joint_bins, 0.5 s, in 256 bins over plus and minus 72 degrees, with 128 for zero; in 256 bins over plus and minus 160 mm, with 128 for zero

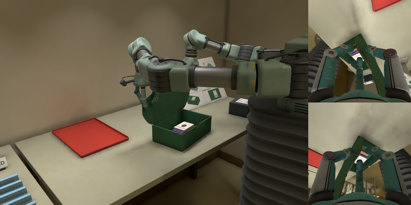R joints 79 22 -58 65 123 -132 -93, 623 -164 986, 0 14 -99, -100 0 0, 32, tips 0 -24 146, 21 12 147, -21 12 147. L joints 87 25 -76 65 126 -116 -101, 623 160 984, 0 -14 -99, 100 0 0, 33, tips 0 24 146, 21 -12 146, -21 -12 146. Torso joints 366. Base. Camera -100 970 1367, 61 -72 -33, -77 -64 -3

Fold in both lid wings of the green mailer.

128 128 128 127 128 128 128 25 128 134 128 124 125 128 133 124 128 128 128 128 128 128 128 128 32 128 123 128 123 130 128 133 130 128 128 128 128 128
